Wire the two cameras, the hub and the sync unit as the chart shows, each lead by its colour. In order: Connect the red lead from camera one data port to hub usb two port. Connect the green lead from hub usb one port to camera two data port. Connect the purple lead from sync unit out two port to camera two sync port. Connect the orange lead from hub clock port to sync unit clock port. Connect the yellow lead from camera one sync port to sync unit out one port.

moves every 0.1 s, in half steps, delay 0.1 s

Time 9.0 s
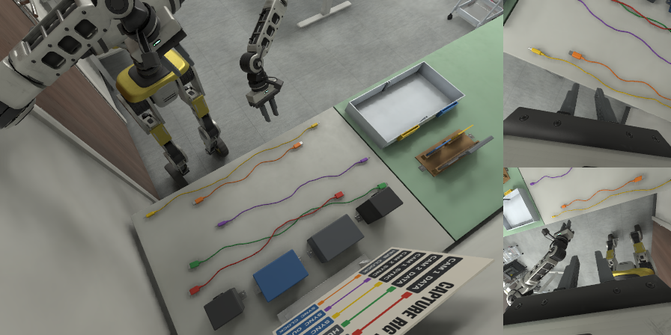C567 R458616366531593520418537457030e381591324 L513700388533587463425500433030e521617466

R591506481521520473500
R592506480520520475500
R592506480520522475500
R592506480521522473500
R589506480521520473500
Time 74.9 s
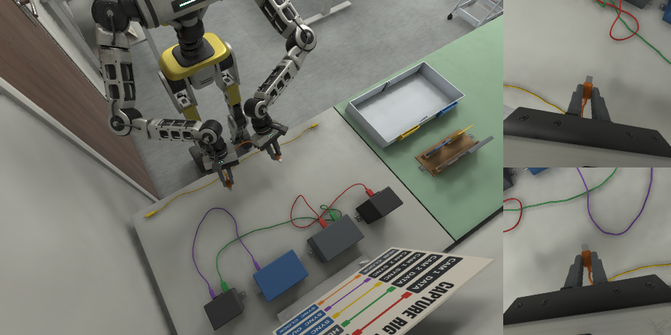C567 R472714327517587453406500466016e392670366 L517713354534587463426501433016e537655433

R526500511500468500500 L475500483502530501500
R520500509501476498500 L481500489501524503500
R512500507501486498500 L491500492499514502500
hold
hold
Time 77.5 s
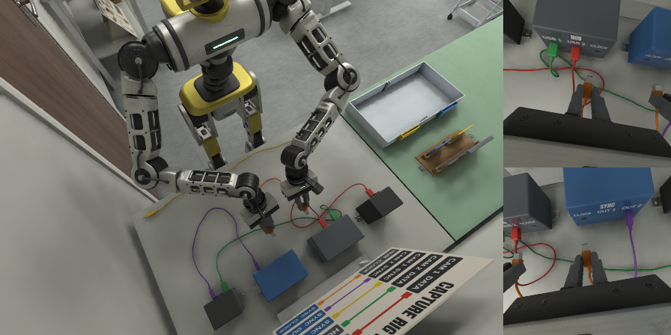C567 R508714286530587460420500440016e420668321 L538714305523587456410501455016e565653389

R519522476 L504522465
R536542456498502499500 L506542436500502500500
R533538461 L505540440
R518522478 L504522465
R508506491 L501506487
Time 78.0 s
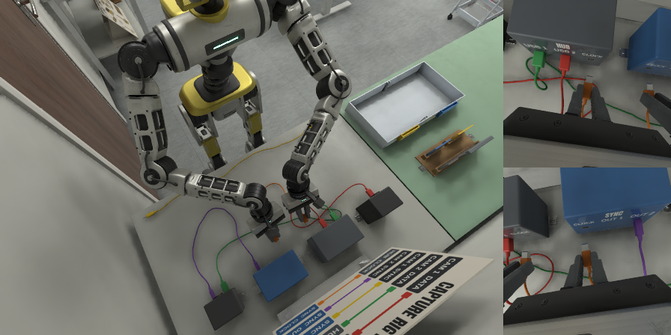C567 R513720280530587460419500441016e427669321 L539720295523587456410501456016e557655383

L500502496
hold
hold
hold
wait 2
R504500486500512500500 L509498489499490502500
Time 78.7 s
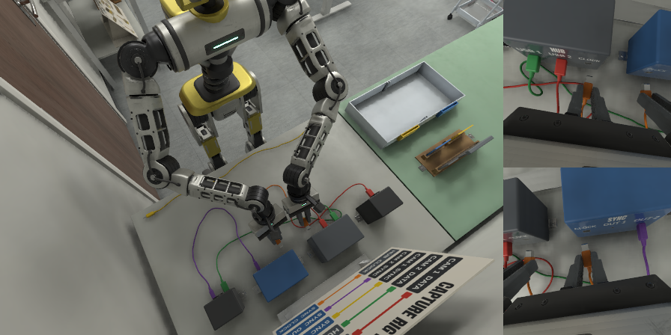C567 R514721279530586460419500441016e428669321 L539721294523587456410501456016e555655382

R508500472500520500500 L518498481499482502500
R509500473500514500500 L517498480500486500500
R509500482 L511498486
R508498486 L507498488498500499500
R507498488 L507500488
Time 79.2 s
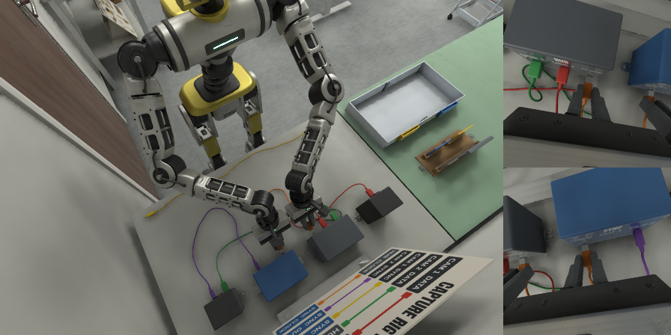C567 R515721274526587457414500449016e434668321 L542721290526587458414501448016e551654379

R507500488 L508500486
R508500486 L508500486
hold
L504500493
hold
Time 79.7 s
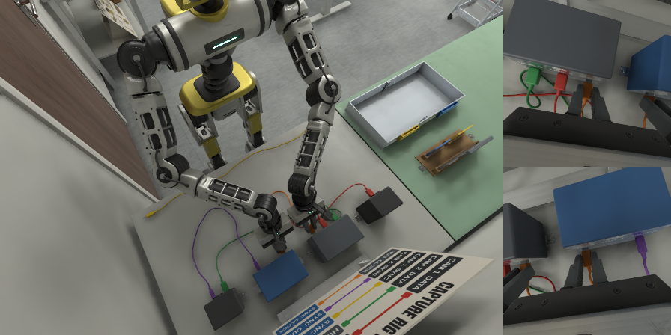C567 R517721271526587457414500449016e436667321 L544721288526587458414500449016e549654377

hold
R508500484 L509500485
R514500473 L514500476
R513500475 L514500476
R510500483
hold
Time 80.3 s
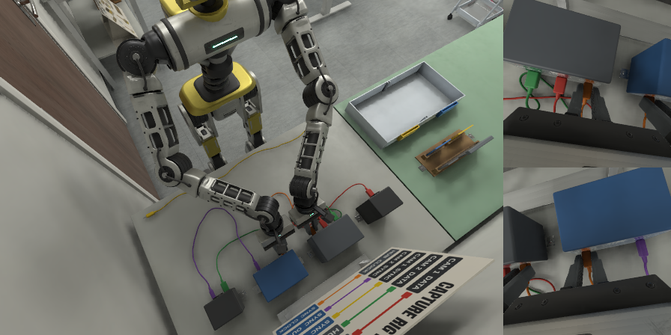C567 R518721270525587458414500449016e439666321 L544721286526587459414501448016e547653376

hold
R502500492 L504500493
R497500501 L499500502
R498500503 L498500503
hold
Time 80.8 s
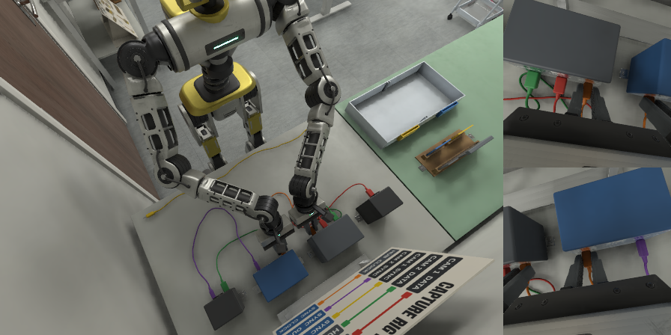C567 R518721270526587457414500449016e437666321 L544721286526587457414500449016e548654377

hold
R500500500500500500512 L500498500500500500512
R500496500 L500496500
R495480509 L495480509e518488501
R488462521 L488464521
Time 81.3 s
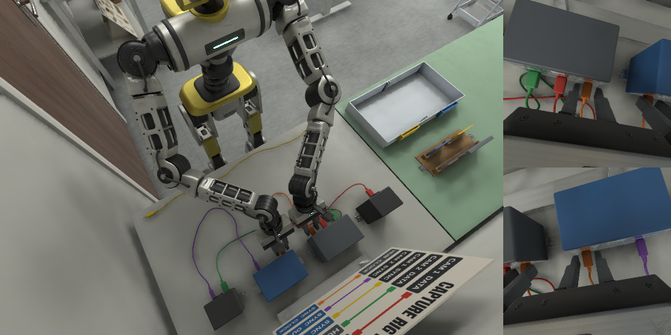C567 R518720270526586457414500449028e437667321 L544720286526586457414500449028e549654377

R477448535e461496488 L479448539
R472442546e455494489 L471442548
R471446548 L472446546
R475458541 L476456539
R486478524 L487476525
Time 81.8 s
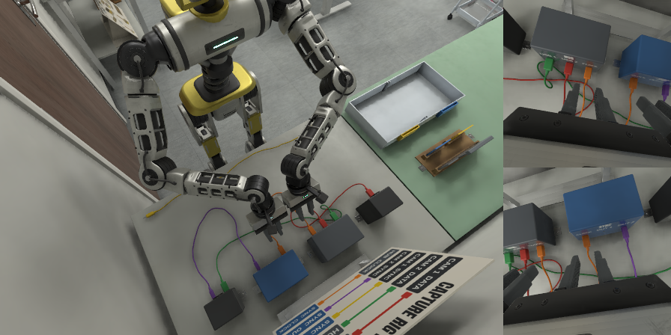C567 R511707281526586457414500449028e427666319 L538707297526586457414500449028e559650382

hold
hold
hold
R500498500 B499500500
B492500500
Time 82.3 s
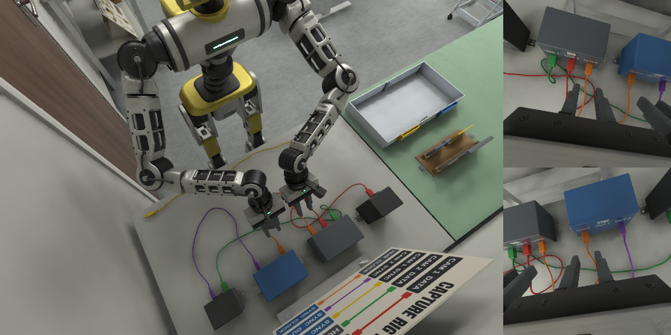C567 R510705283526586457414500449028e425666319 L537705299526586457414500449028e561650383

B480500500
B466500500
B453500500
B444500500
B440500500
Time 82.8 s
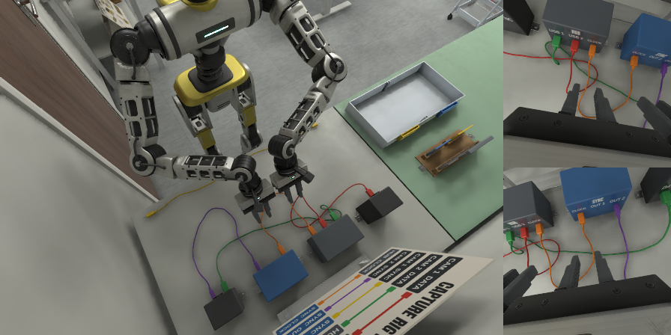C567 R503705294526587457414500449028e418666330 L530705310526587457414500449028e554650394

B439500500
L500500500 B442500500
B448500500
B458500500
B470500500
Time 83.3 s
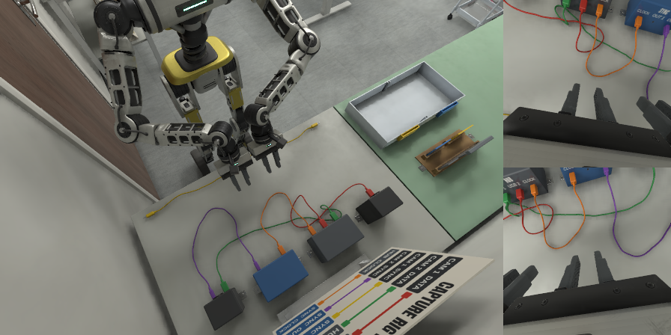C567 R485705323526586457414500449028e402666357 L512704339526586457414500449028e538650421

B484500500
hold
hold
hold
hold
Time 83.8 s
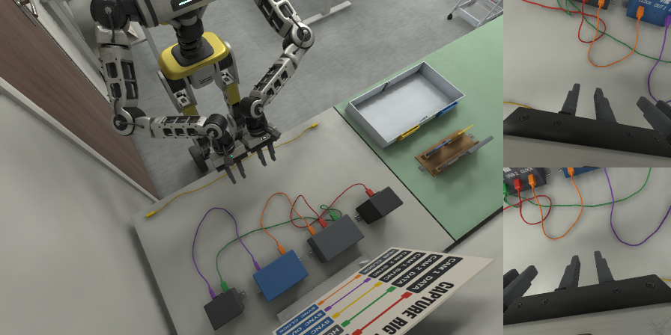C567 R482705328526586457414500449028e397666364 L509705344526586457414500449028e533650428

hold
hold
hold
R476502493500508500500 L514502515500492500500
R454504484500516500500 L530504532500484500500
R440504480500526500500 L539506540500476500500
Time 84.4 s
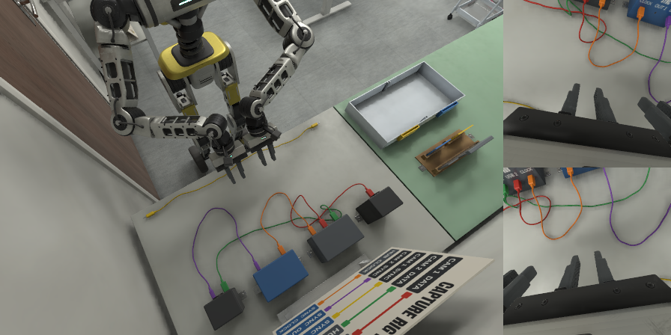C567 R480705328525586456413500451028e396666364 L510705345527586457415500447028e534650429

R435504480500532500500 L541504541500468500500
R432506478500536500500 L540506542500464500500
R430506477500538500500 L540506542500464500500
R433506479500536500500 L542506544500464500500e515504518
R432506478500536500500 L542506544500464500500e515502518
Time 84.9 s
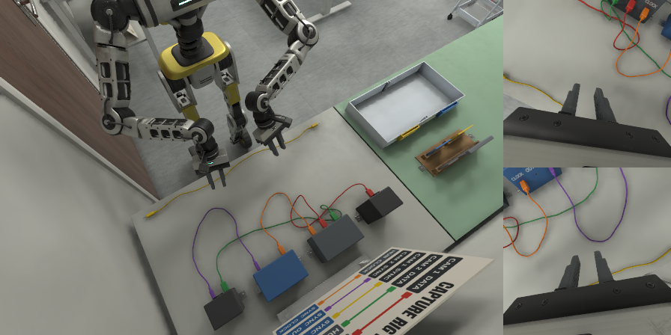C567 R465706322513586451403501475028e387667366 L519706356537586465431500427028e539653435

R432506478502536501500 L540506542500464500500
R433504479500536500500 L537506543500464500500
R432504481499538502500e476494502 L539504544500464500500
R432506481499538502500 L539504544500464500500
R433504479500536500500 L539506544500464500500
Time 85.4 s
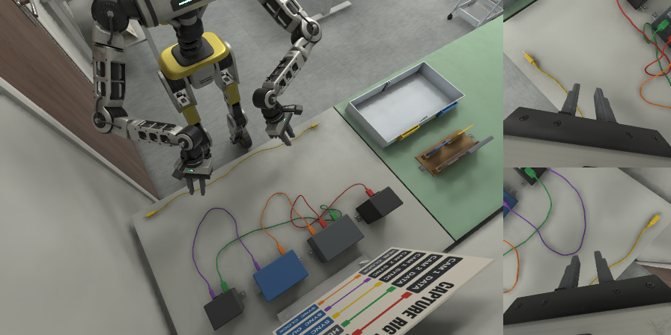C567 R446707317496587450400501508028e380667367 L530708367546586479459500409028e542654441

R432506481502536501500 L539506544503464499500
R431506482502536501500 L539506544503464499500
R431506482500536500500 L537504543500464500500e512500519
R432504481500536500500 L536506545500464500500
R432504481500536500500 L537506543500464500500
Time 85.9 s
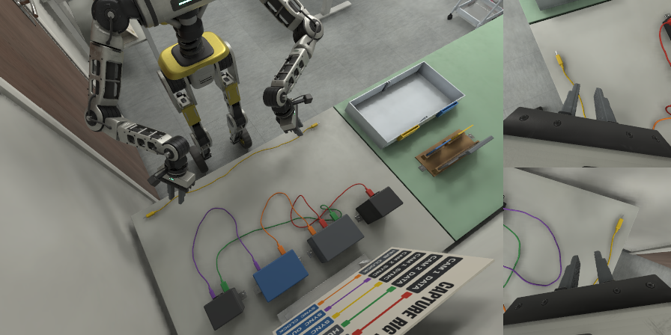C567 R426709311478587455411500545028e374666369 L542709380550587498495500400028e545656447

R434506482499536502500 L537508543500464500500
R435508484499536502500 L537510543500464500500
R435514484500538500500 L533518543500464500500
R438522484500538500500e494496499 L530526539500464500500
R451536489500536500500 L524536530500466500500
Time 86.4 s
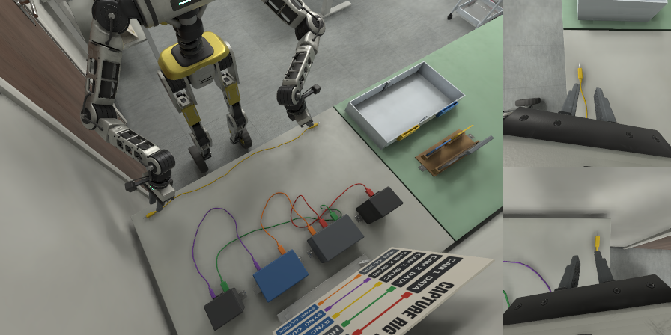C567 R408711306464587465431500573028e371666370 L551712392548587514529500404028e547658453

R465546493500532500500 L517542522500468500500
R481546496500522500500 L507540511500478500500
R494534499 L501530503
R500516500 L500516500
L500506500
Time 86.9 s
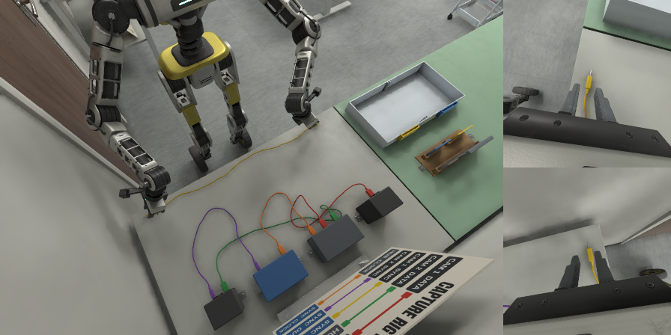C567 R400721304457587475450500587028e374668370 L555722397543587525550500414028e545662453

hold
hold
R500500500
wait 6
R498514503500500500496 L511510502500498500496e502494497
R497526505 L521522503500496500500
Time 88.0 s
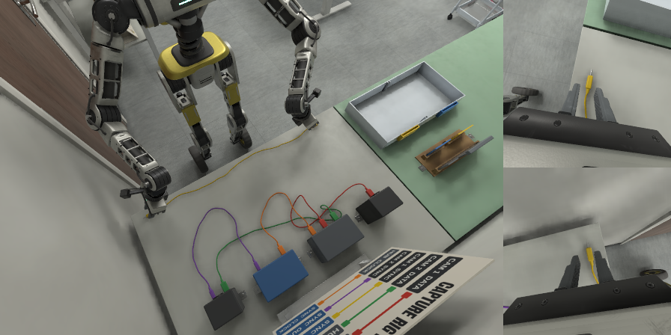C567 R400722304457587475450500587028e374668370 L555722397543587525550500413028e544662453

R493532503 L524530507
R489528498 L516530508500498500500
R490520497 L512522507
R493512496 L508514502
R497506498
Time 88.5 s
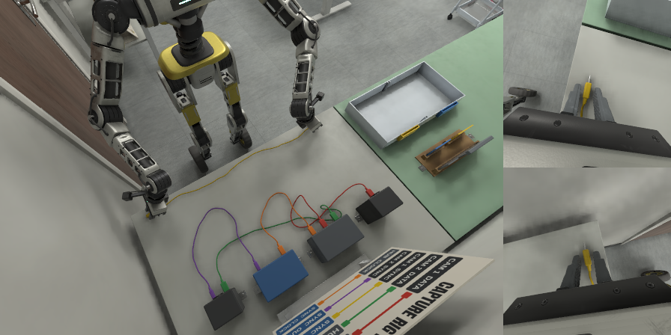C567 R398729304457587475450500587024e375669371 L560729399543587526552500415024e544662454

L500502500
hold
R500500500500500500476 L500500500500500500476
hold
hold
hold
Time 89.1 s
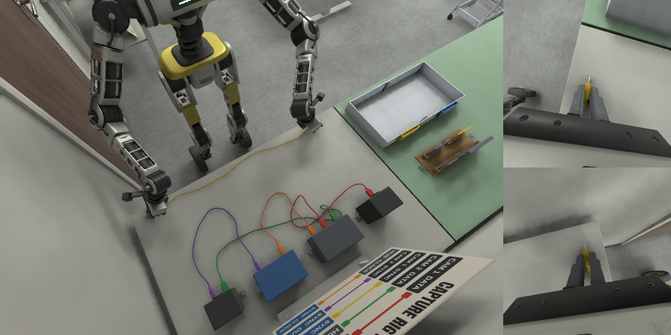C567 R398730304457587475450500587011e375669371 L560730399543587526552500415011e544662454

hold
hold
R500478500500496500500 L500482500500504500500
R503456499500490500500 L500468500500510500500
R509444501500480500500 L501466498500520500500
R520446502502470501500 L502474497500528500500
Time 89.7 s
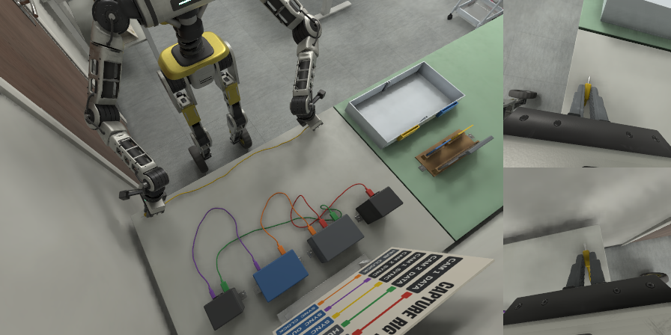C567 R398724304459587472445500584011e372668371 L560725399544587523547500412011e545661455

R533452508502466501500 L501478494500534500500
R546464513500464500500 L501480491502536501500
R555478517500464500500e496494495 L497480489502534501500
R561488515500466500500e503498495 L497482489500534500500e518482513
R564496517500466500500e509502496 L498482485500536500500
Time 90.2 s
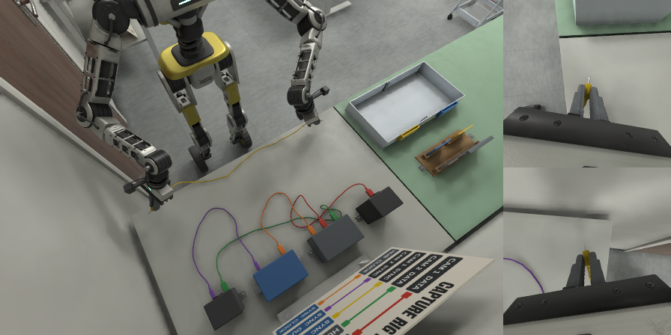C567 R409714307469587461421500562011e368665371 L560719397549587509518500402011e550658460

R566500518500464500500 L496482484500536500500
R563500519500464500500 L492486481500534500500
R561500518501464498500 L493488480500534500500
R563502519501464498500 L492488479500536500500
R563502519500464500500 L492490479500536500500
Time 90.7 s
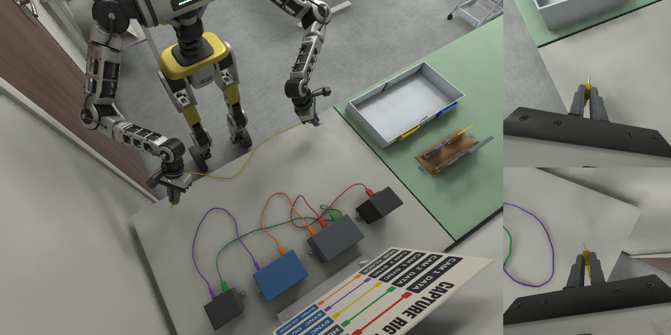C567 R425713312482587453407500536011e371666370 L559716392550587494488500401011e553654463

R565500520500464500500 L491494476500534500500
R565500520500466500500 L489494475500534500500
R563502519501466498500 L491496476499536502500
R562500521501464498500 L490496478499536502500
R564500522500464500500 L488498477500534500500e508486502
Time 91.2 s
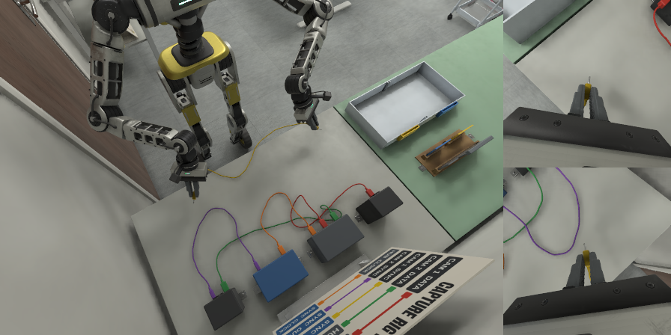C567 R444714317500587451400500500011e376668370 L556714385544587477453500412011e555652465

R564500522500464500500e521498492 L487500476500534500500
R562502521500464500500e521496492 L488500477500536500500
R562500521501464498500e523498493 L490500478500536500500
R563502524501466498500e525502494 L490502478500534500500
R561500523498466499500e527500493 L487500478499534502500
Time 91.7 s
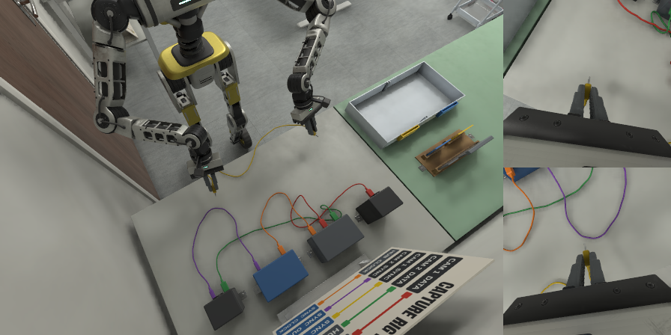C567 R461714323516587453406500467011e381668368 L553714379534587464427501432011e556649465

R553500520500470500500 L488500481499530502500
R540498515501478498500 L492500486500522500500
R521500508500488500500 L495502492500512500500
hold
hold
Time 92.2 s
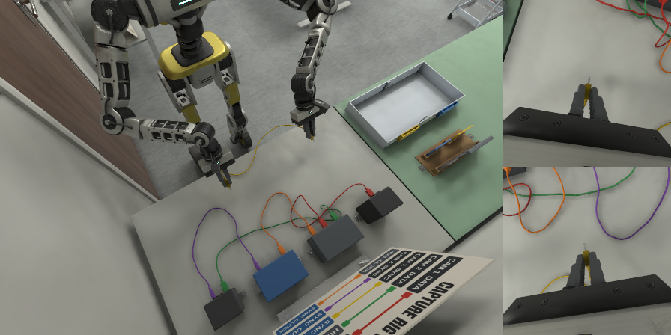C567 R471714327525587457414500448011e387668367 L551714375526587457414500448011e557648465

R500500500
B501500500
B508500500
B520500500
B534500500
B547500500
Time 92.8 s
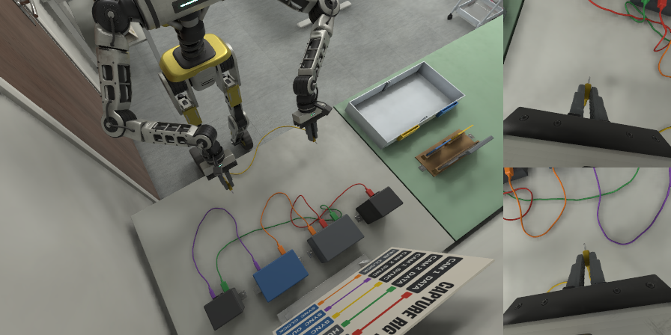C567 R473714325526587457414500449011e389668364 L553713373526586457415500448011e559648462

B556500500
B560500499
L501500498 B561500499
B559500500
B553500500
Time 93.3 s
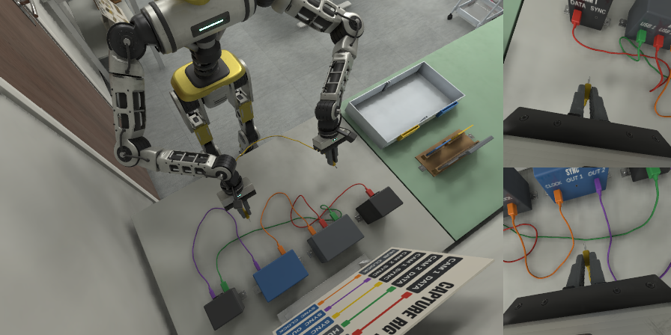C567 R490714296525587457414500449011e404668339 L570714344526587457414500448011e574648437

B544500500
B531500500
B517500500
hold
hold
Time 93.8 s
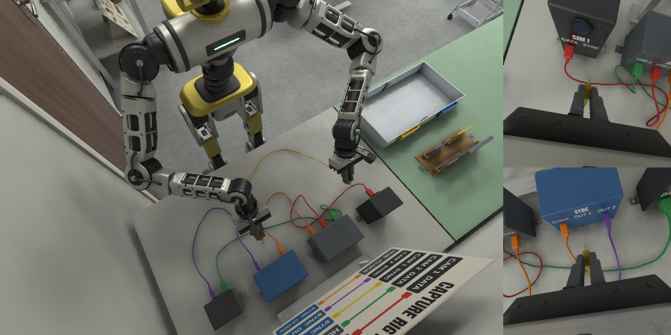C567 R500714281525587457414500449011e415668321 L579714329526587457415500448011e585648419

hold
hold
hold
hold
R513522478 L514522476
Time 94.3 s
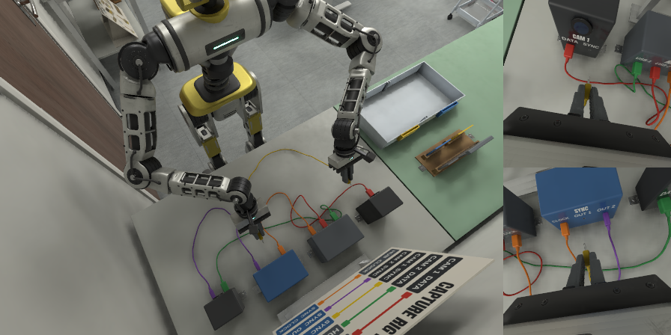C567 R499714281525587457414500449011e415668321 L579714329526587457414500448011e585648420

R527540455 L527542455
R526538460 L525540459500502500500
R516522477 L516522477
R505508491 L508506491
L502502497
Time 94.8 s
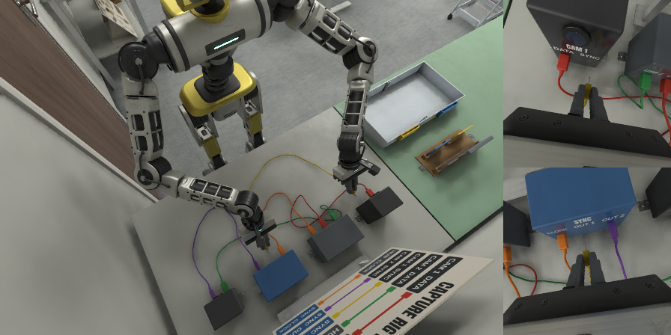C567 R504721274525587457414500449011e422669321 L584721322525587457414500449011e582651413

R501500498
hold
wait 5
L499500502
hold
hold
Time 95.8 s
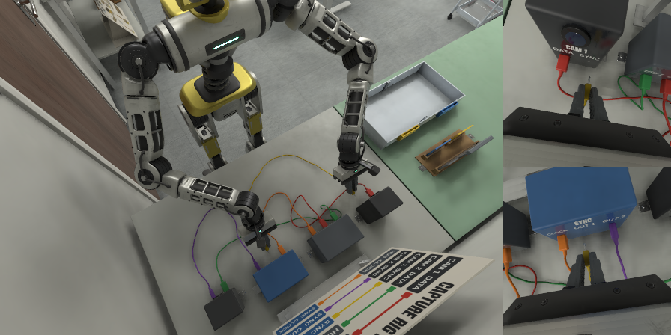C567 R504721274525587457414500449011e422669321 L584721321525587457414500449011e582651413

hold
R500500484 L515500490
R501500468498500499500 L528500480
R505500468 L525498478
R507500481 L513498482
R507498488 L508498486
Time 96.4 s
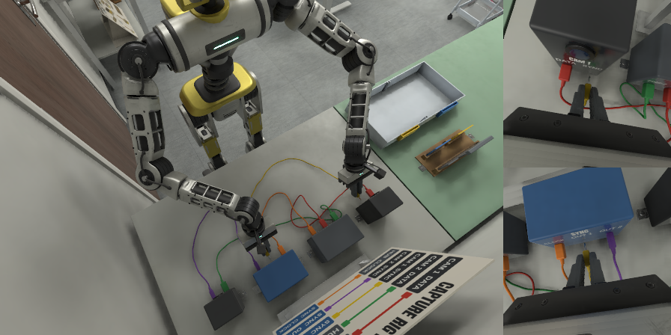C567 R504721269526586457414500449011e424668320 L588721319525587457414500449011e581651410

R507498488 L507500488
R508500486 L506500485
R509500485 L508500486500498500500
L504500489
R505500491 L505500491
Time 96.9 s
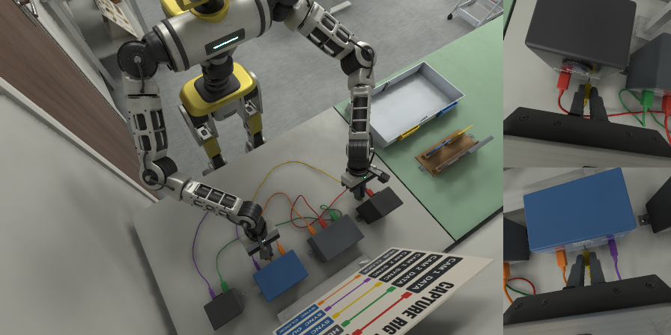C567 R506721266525587457414500449011e428667319 L590721315526587457414500448011e579651407

hold
hold
R509500485 L508500486
R515500474 L512500477
L513500478
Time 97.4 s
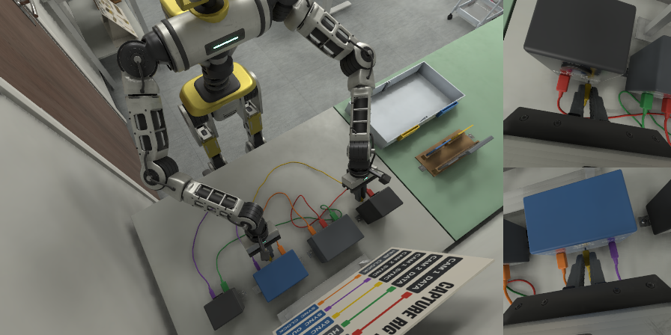C567 R507721265525587457414500449011e429666319 L590721315526587458414500448011e579651406

R510500483 L511500481
hold
hold
R504500493 L503500495
R499500502 L498500503
R498500503
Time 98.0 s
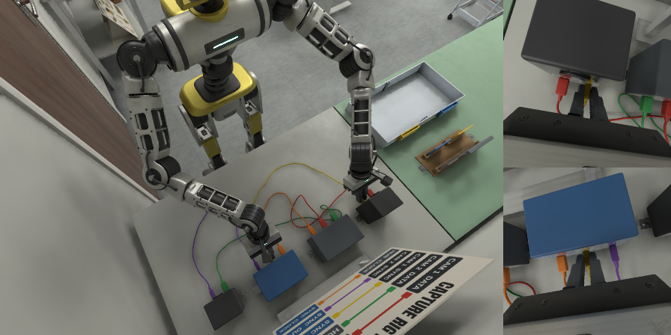C567 R507721264525587458414500449011e430666319 L591721313525587458414500448011e578651405

L496500502
hold
hold
R500498500500500500512 L499500502500500500512
R499496502 L499496502
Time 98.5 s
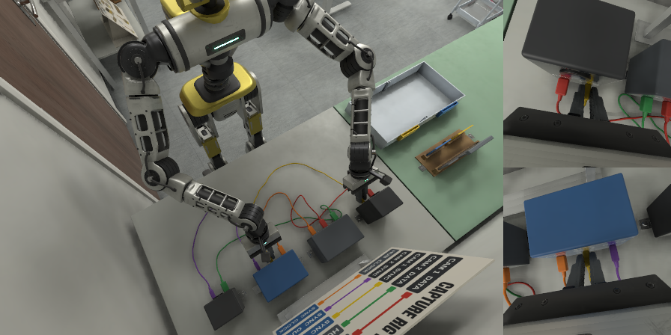C567 R507721264526586457414500449011e428667319 L591721313526586457415500448011e579651406

R494478510 L493478512e513484510
R484460523 L486460524
R474444540 L475444541
R468436553500500500527e447490492 L468436553500500500527
R466432557 L466430557
